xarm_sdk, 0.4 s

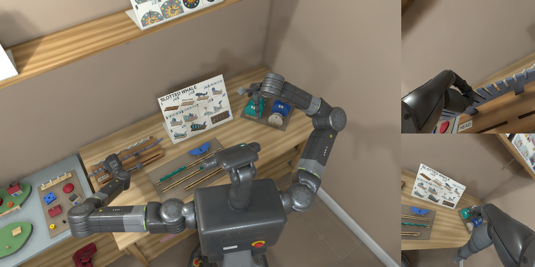R 407 -156 517, 0 0 -100, 100 0 0, 96, tips 15 -12 123, 21 106 124, 4 106 125, -13 107 122, -28 104 102. L 478 531 139, 52 21 -83, -73 -40 -56, 0, tips 14 -38 124, 23 -52 126, 6 -54 126, -10 -43 56, -22 -42 51. Base. Camera -367 140 1360, 62 -5 -79, -14 -99 -4
right.set_servo_cartesian([407.5, -155.6, 516.7, 180.0, 0.0, 89.9])
right.set_gripper_position(850)
right.move_thumb(14.9, -12.0, 123.1)
right.move_index(21.1, 105.6, 124.2)
right.move_middle(3.9, 106.3, 125.3)
right.move_ring(-12.5, 106.7, 121.6)
right.move_little(-28.2, 104.4, 102.2)
left.set_servo_cartesian([478.0, 531.0, 138.9, -146.1, -3.1, -63.2])
left.set_gripper_position(0)
left.move_thumb(14.0, -37.8, 124.1)
left.move_index(22.9, -52.0, 125.9)
left.move_middle(5.9, -53.6, 125.8)
left.move_ring(-9.8, -42.9, 55.7)
left.move_little(-22.0, -42.2, 50.9)
base.move(0.0, 0.0, 0.0)

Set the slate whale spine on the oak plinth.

right.set_servo_cartesian([407.7, -155.6, 516.6, 180.0, 0.1, 89.9])
left.set_servo_cartesian([477.7, 531.7, 130.0, -144.9, -3.6, -62.0])
left.move_thumb(17.8, -56.9, 117.0)
left.move_index(20.8, -41.0, 121.6)
left.move_middle(5.6, -46.2, 122.4)
left.move_ring(-9.9, -43.1, 55.5)
left.move_little(-21.7, -42.2, 51.0)
